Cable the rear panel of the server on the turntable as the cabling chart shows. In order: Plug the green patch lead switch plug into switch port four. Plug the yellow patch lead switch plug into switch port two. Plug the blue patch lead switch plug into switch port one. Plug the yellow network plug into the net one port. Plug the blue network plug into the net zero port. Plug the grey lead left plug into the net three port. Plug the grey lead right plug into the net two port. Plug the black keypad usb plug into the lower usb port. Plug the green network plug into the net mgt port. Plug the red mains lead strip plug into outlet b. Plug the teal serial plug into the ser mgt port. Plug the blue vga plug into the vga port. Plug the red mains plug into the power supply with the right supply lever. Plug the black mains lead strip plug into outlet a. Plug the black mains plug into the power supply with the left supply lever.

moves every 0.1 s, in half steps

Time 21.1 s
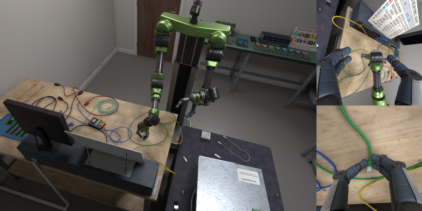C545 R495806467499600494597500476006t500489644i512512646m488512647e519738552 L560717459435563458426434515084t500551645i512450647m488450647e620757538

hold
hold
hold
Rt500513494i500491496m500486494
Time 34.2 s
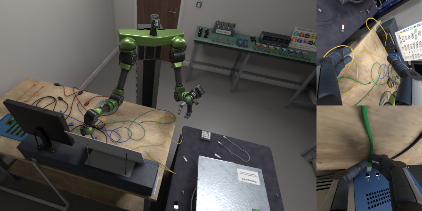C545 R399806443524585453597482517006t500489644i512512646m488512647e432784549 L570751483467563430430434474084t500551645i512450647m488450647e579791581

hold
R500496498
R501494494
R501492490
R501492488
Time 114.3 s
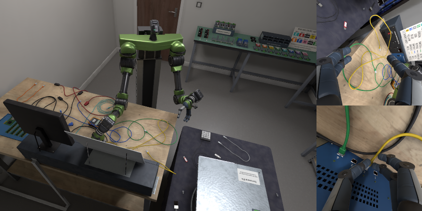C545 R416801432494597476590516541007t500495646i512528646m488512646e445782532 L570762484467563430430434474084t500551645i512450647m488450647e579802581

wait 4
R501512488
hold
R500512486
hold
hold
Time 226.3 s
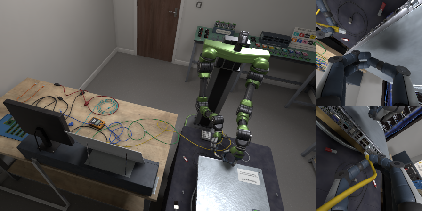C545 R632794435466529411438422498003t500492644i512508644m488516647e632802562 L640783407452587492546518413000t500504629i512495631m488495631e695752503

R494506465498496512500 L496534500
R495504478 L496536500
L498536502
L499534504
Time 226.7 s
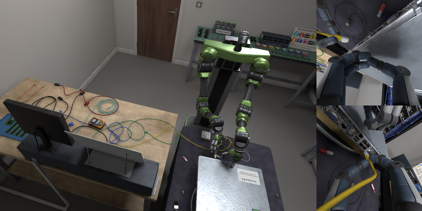C545 R632795431466527410441419498003t500492644i512508644m488516647e632800560 L640789407452588493546518413000t500504629i512495631m488495631e695753503

L500530504
L500520504
hold
Li500500501
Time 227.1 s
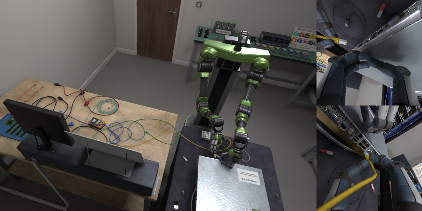C545 R632795431466527410441419498003t500492644i512508644m488516647e632800560 L639790407452587492546518413000t500504629i512496628m488495631e695754503

L502514502500500500500m500501499
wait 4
R502500498
hold
R502500498
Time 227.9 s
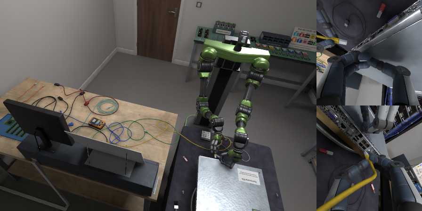C545 R632795431466527410441419498003t500492644i512508644m488516647e632800560 L639790407452587492547517413000t500504628i512495628m488495630e695754503

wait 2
R500500498
R501502494
R501504490500500502500
R501504488
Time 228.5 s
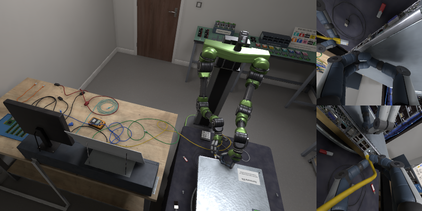C545 R632795430466527410441419498003t500492644i512508644m488516647e632800559 L639790407452587492547517413000t500504628i512495628m488495630e695754503

R502506486
R502504486
R502504486500500502500
R500504486
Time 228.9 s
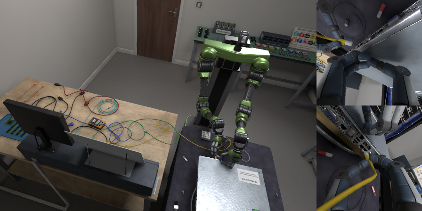C545 R632796428466527410442418498003t500492644i512508644m488516647e633799557 L639790407452587492547517413000t500504628i512495628m488495630e695754503

R500504486
R501504488
R501504492
hold
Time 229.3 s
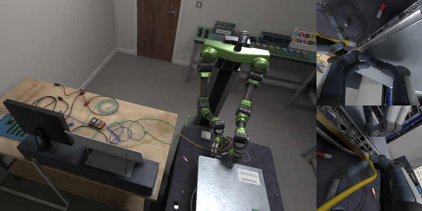C545 R632797426465527410443418498003t500492644i512508644m488516647e633798556 L639790407452587492547517413000t500504628i512495628m488495630e695754503

hold
hold
R504500498498500502500
R505502493499500504500
R503504492
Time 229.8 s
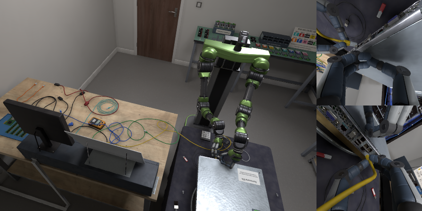C545 R633797425465526410443418498003t500492644i512508644m488516647e633798556 L639790407452587492547517413000t500504628i512495628m488495630e695754503

R499504492
R497502494
R495502495
hold
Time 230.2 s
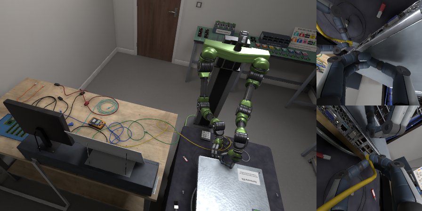C545 R632797424465525410444417498003t500492644i512508644m488516647e633797555 L639790407452587492547517413000t500504628i512495628m488495630e695754503

hold
R500500500
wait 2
R500500500
hold
R498500498
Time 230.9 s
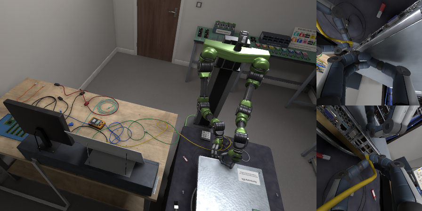C545 R632798424465525410444417498003t500492644i512508644m488516647e633797555 L639790407452587492547517413000t500504628i512495628m488495630e695754503

hold
hold
R500500500
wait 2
R500498500498502496500
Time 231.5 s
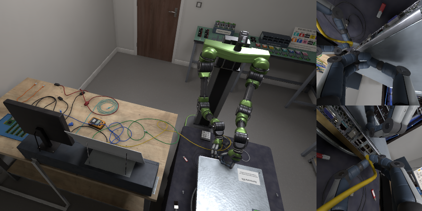C545 R632798423465525410444417498003t500492644i512508644m488516647e633797555 L639790407452587492547517413000t500504628i512495628m488495630e695754503

R500498502495506495500
R500496502490514497500
R502498502486522502500
R506500499487530508500
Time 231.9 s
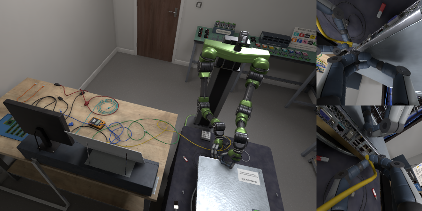C545 R632797424460522411443418505003t500492644i512508644m488516647e634797556 L639790407452587492547517413000t500504628i512495628m488495630e695754503

R510500499491534511500
R512498499495538509500
R512496499497536504500t500501501i500490496
R512498497496534499500t500501502i500484493
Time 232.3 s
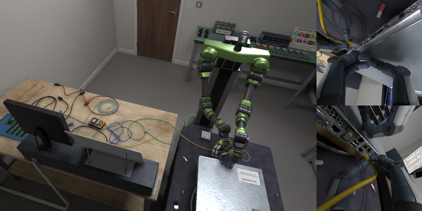C545 R633797424443517419449416518004t500491644i512508644m488516647e639795554 L639790407452587492547517413000t500504628i512495628m488495630e695754503

R508498497494530499500t500502502i500481490
R505502495489524509500t500506501i500480489
R503506496484518520500t500512498i500480488
R503508496476512517500t500517494i500480488
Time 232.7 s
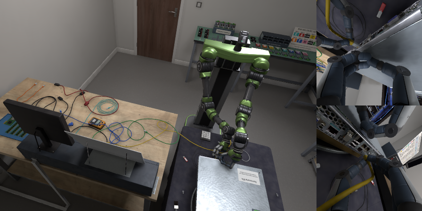C545 R634798424432511428455415529006t500487649i512504643m488516647e642793552 L639790407452587492546517413000t500504628i512496628m488495630e695754503

R503508496469506508500
R501506496463504496500
R501506496463502493500t500506495i500495497
R499506494468500506500t500508493i500492496
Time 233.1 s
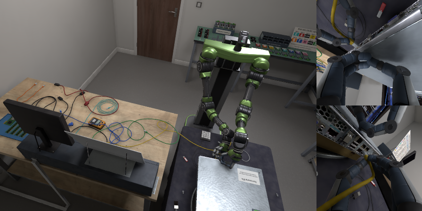C545 R634799424429499429458420543005t500488648i512505644m488516647e643795554 L639790407452587492546517413000t500504628i512496628m488495630e695754503

R498510496478498521500t500508492i500488493
R498508496488492518500t500512491i500484491
R498506496497486504500t500516491i500481490
R495504495505478493500t500519491i500482491
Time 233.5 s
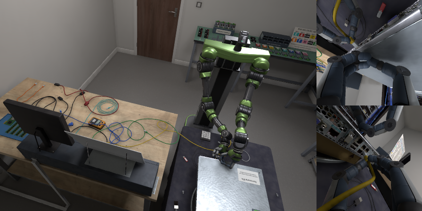C545 R634800423432487428462423551005t500488643i512505642m488516647e642796555 L639790407452587492546517413000t500504628i512495628m488495630e695754503

R493502493511472493500
R493502493509476495500
hold
Ri500491498
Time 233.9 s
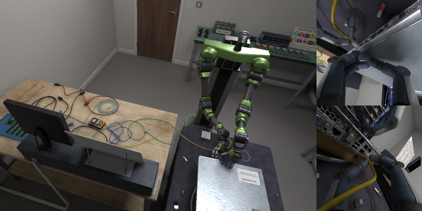C545 R634800423440492420454422542003t500492643i512508644m488516647e639799558 L639790407452587492546517413000t500504628i512496628m488495630e695754503

Ri500485495
Ri500483493
Ri500481492
Ri500480491
hold
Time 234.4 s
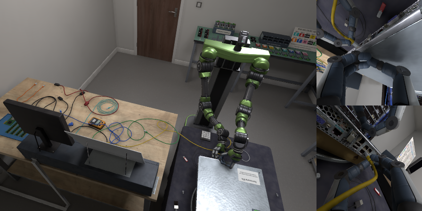C545 R634800422441492419453422542002t500493642i512510645m488516647e639799559 L639790407452587492546517413000t500504628i512496628m488495630e695754503

hold
R500498500
R500498504
R501500508
R499500510504500500500
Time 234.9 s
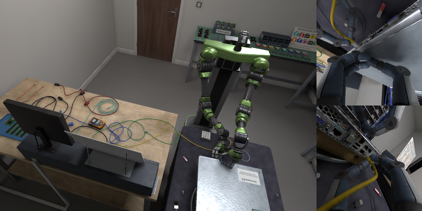C545 R634800423441492419453422542002t500493642i512510645m488516647e639799559 L639790407452587492547517413000t500504628i512495628m488495630e695754503

R497496510514492500500
R495490509526484499500
R493486505536478500500
R493484505542474499500
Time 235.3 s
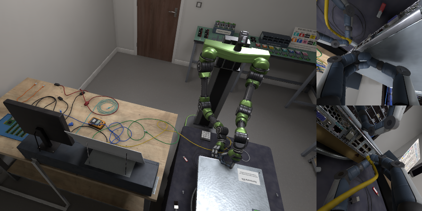C545 R633800424446501416451418530002t500493642i512510645m488516647e637800560 L639790407452587492547517413000t500504628i512495628m488495630e695754503

R492484503542472499500
R494484503540472497500
R496488502530480498500
hold
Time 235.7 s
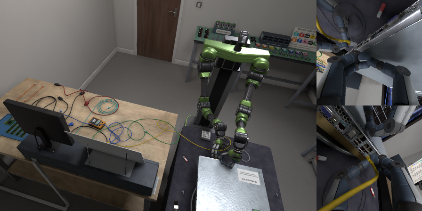C545 R632798424459520411448415505002t500493642i512510645m488516647e635798556 L639790407452587492547517413000t500504628i512495628m488495630e695754503

hold
R500498500
R500498500
hold
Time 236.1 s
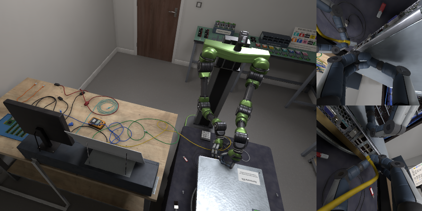C545 R632797424460523411448415501002t500493642i512510645m488516647e634797555 L639790407452587492547517413000t500504628i512495628m488495630e695754503

hold
R502500498494494503500
R501502496488490503500
R500504496488490503500
R497504494
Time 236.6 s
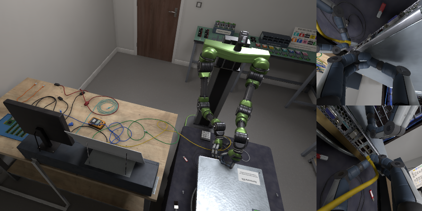C545 R632798424463519409449414502002t500493642i512510645m488516647e634798557 L639790407452587492547517413000t500504628i512495628m488495630e695754503

R495504495496496502500
R495504495
hold
hold
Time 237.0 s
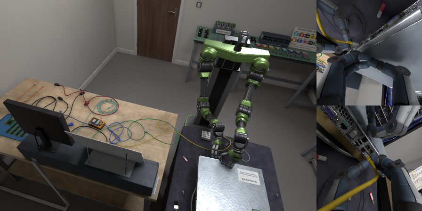C545 R632798423465518408450414503002t500493642i512510645m488516647e633798557 L639790407452587492547517413000t500504628i512495628m488495630e695754503

hold
hold
R500500500
hold
R498500498
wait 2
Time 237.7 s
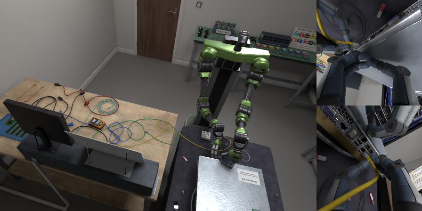C545 R632798423465517408450414503002t500493642i512510645m488516647e633798557 L639790407452587492547517413000t500504628i512496628m488495630e695754503

hold
R500498500498502496500
R500498502495506495500
R502498502490514497500
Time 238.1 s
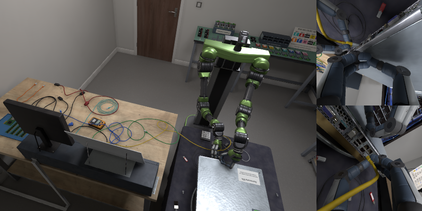C545 R631798423464517408448415505002t500493642i512510645m488516647e633798557 L639790407452587492547517413000t500504628i512496627m488495630e695754503

R504498501488522501500
R508498501489530507500
R510498499491536511500
R512498499493538509500
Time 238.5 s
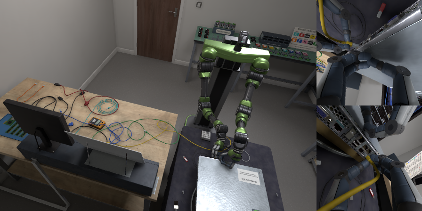C545 R632798423449510415453413517002t500493642i512510645m488516647e636798557 L639790407452587492547517413000t500504628i512496628m488495630e695754503

R512498499497536506500
R510498499497534504500
R508498499497530506500
R506498499497520504500
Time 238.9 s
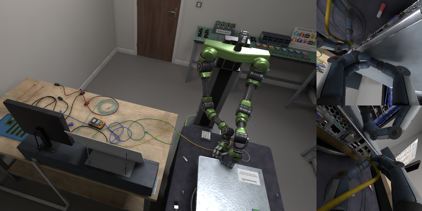C545 R633798423435507425460413527002t500493642i512510645m488516647e641794552 L639790407452587492547517413000t500504628i512495628m488495630e695754503

hold
hold
hold
hold
R498502500493506507500
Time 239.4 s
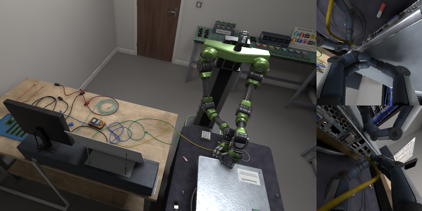C545 R634798423432506427461412529002t500493642i512509645m488516647e643793551 L639790407452587492547517413000t500504628i512495628m488495630e695754503

R500504498485508512500
R500506498481508506500
R500504498478504499500
R500504500477502491500
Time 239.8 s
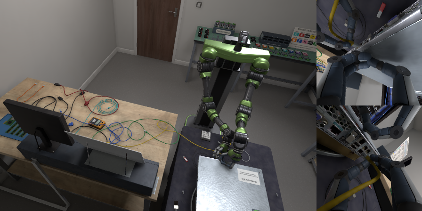C545 R634799422430498429465414537002t500493642i512510645m488516647e643793552 L639790407452587492546517413000t500504628i512495628m488495630e695754503

R500504500479502491500
R500504498482500498500
R498504498485500510500
R498504498488500518500
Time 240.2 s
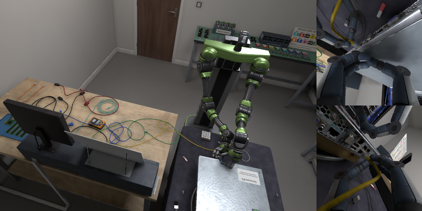C545 R634800422429492430464419546002t500493642i512510645m488516647e643794553 L639790407452587492546517413000t500504628i512495628m488495630e695754503

R498504498490500519500
R498504498489498509500
R498502500488498499500
R498500500489498495500
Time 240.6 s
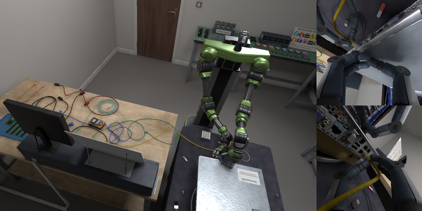C545 R634800422431483430469419550002t500493642i512510645m488516647e643794553 L639790407452587492546517413000t500504628i512495628m488495630e695754503

hold
hold
hold
hold
R498500500498498500500
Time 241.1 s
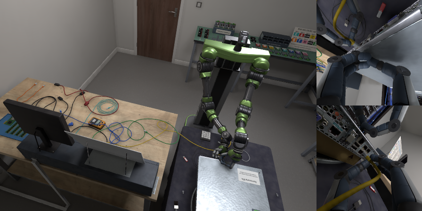C545 R634800422431483430467421552002t500493642i512510645m488516647e643794554 L639790407452587492547517413000t500504628i512495628m488495630e695754503

R498500498500496500500
R498502496502492500500
R498502496506490497500
R498502496506492497500
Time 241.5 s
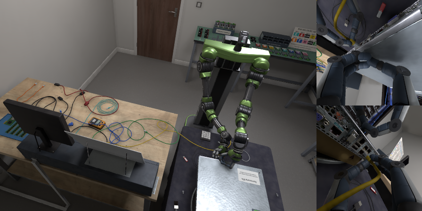C545 R634801421433483428465421550002t500493642i512510645m488516647e642795554 L639790407452587492546517413000t500504628i512495628m488495630e695754503

hold
hold
hold
hold
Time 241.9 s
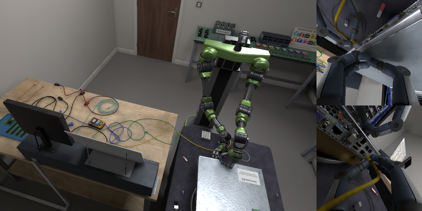C545 R633801421435485426464420548002t500493642i512510645m488516647e641796555 L639790407452587492546517413000t500504628i512496628m488495630e695754503

R500500496
R499502492
R499500490
R499500488
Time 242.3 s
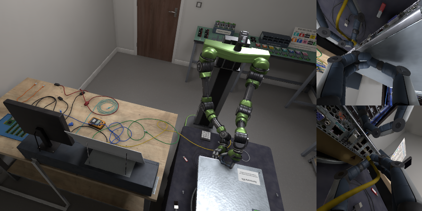C545 R633801420434485426464420548002t500494642i512510645m488516647e642795554 L639790407452587492546517413000t500504628i512496627m488495630e695754503

R499500488
R499500488 L504512503
R499500490
R499500490 L506512503
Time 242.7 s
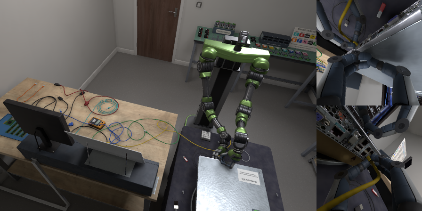C545 R633801419434485426464420548002t500494642i512510645m488516647e642794553 L639790407452587492546517413000t500504628i512496628m488495630e695754503

hold
hold
Li500500502
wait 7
R500498498 L502512502
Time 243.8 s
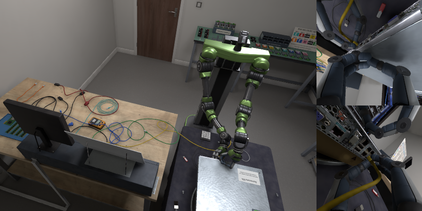C545 R633801419435485426463420548001t500495641i512511646m488516647e642794552 L639790407452587492546517413000t500504629i512496628m488495630e695754503

R500498502
R500498504
R501498506
R501498506
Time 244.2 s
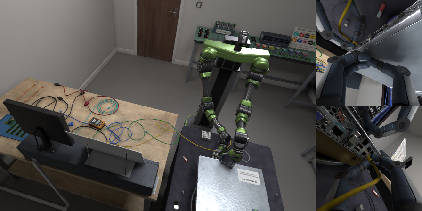C545 R633801419435485426463420548002t500495642i512511646m488516647e642794553 L639790407452587492547517413000t500504629i512495628m488495630e695754503

R503498506
hold
hold
Rt500492503i500502500
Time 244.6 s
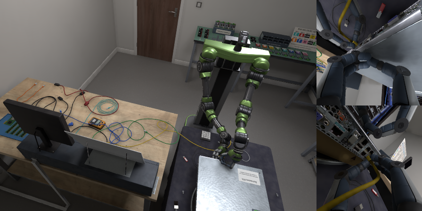C545 R633801419435485426464420548002t500493642i512510646m488516647e642794553 L640790407452587492547517413000t500504628i512495627m488495630e695754503

R500500502t500485504i500509501
R500500500t500484504i500510501
hold
R500500504t500494501i500501500
